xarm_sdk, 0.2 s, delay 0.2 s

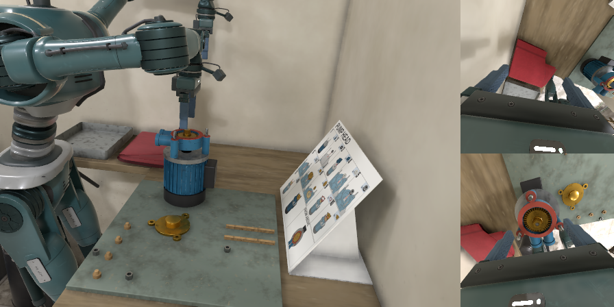R 390 -15 263, -1 0 -100, -17 -98 0, 101. L 440 373 396, 0 0 -100, 0 -100 0, 110. Base. Camera 394 -969 553, 12 92 -38, 99 -10 8
right.set_servo_cartesian([390.1, -14.9, 262.5, 179.9, 0.5, -10.0])
right.set_gripper_position(779)
left.set_servo_cartesian([440.1, 372.9, 396.2, -180.0, 0.0, 0.0])
left.set_gripper_position(850)
base.move(0.0, 0.0, 0.0)

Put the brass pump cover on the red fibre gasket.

right.set_servo_cartesian([390.5, -15.6, 280.4, 179.8, 0.6, -10.0])
base.move(0.1, 0.0, 0.0)
